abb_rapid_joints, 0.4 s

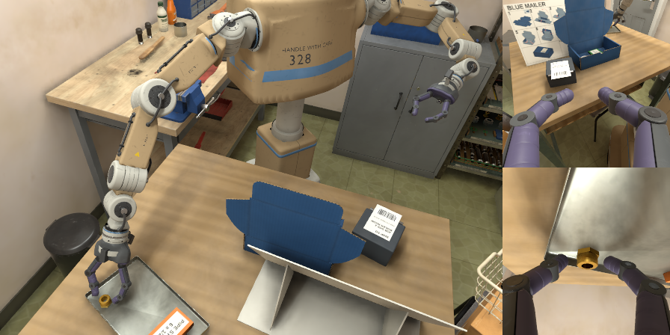R joints 63 68 -118 41 -15 6 46, 362 -794 26, 38 -42 -83, 75 66 0, 41, tips 0 -29 146, 0 29 147. L joints 54 76 -68 108 -28 38 146, 377 229 254, 20 -92 -35, -98 -21 0, 28, tips 0 22 146, 0 -23 146. Torso joints 653. Base. Camera 915 -735 887, -62 39 -68, 50 86 4
T_ROB_R: MoveAbsJ [62.5,67.5,-117.8,40.9,-15.1,5.7,46.0], vmax, fine, tool0;
T_ROB_R: g_MoveTo 41.3;
T_ROB_R: Set_thumb [0.0,-29.3,146.5];
T_ROB_R: Set_index [0.0,28.6,147.2];
T_ROB_L: MoveAbsJ [53.7,76.4,-67.8,108.2,-27.5,38.3,145.6], vmax, fine, tool0;
T_ROB_L: g_MoveTo 28.0;
T_ROB_L: Set_thumb [0.0,22.1,145.7];
T_ROB_L: Set_index [0.0,-22.5,146.2];
Set_torso [653.1];
Set_base [0.0,0.0,0.0];

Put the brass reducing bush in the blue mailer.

T_ROB_R: MoveAbsJ [61.1,65.5,-117.1,38.3,-15.5,4.8,48.2], vmax, fine, tool0;
T_ROB_R: Set_thumb [0.0,-29.4,146.4];
T_ROB_R: Set_index [0.0,28.7,147.1];
T_ROB_L: MoveAbsJ [53.6,76.5,-67.8,108.3,-27.4,38.3,145.6], vmax, fine, tool0;
T_ROB_L: g_MoveTo 28.1;
T_ROB_L: Set_thumb [0.0,22.3,145.4];
T_ROB_L: Set_index [0.0,-22.6,146.2];
